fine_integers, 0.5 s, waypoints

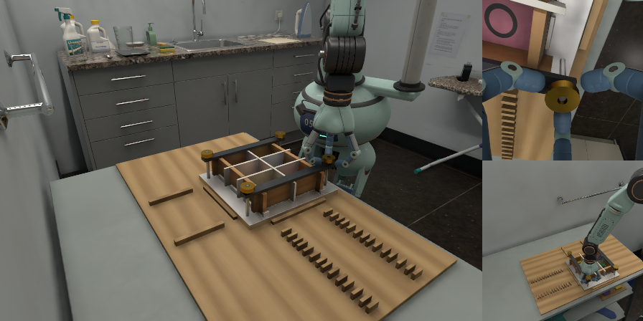R 344 190 88, 0 0 -100, -86 51 0, 37, tips 0 -26 133, 23 13 133, -23 13 133. Base. Camera 975 500 446, -64 -61 -46, -69 73 -1
34413,18969,8811,-15557,27276,-75,3710,0,-2630,13257,2308,1335,13255,-2320,1319,13293,0,0,0

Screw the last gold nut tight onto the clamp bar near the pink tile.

34406,18977,8799,-26046,17522,-45,3765,0,-2707,13210,2369,1370,13222,-2330,1358,13311,11,-4,0
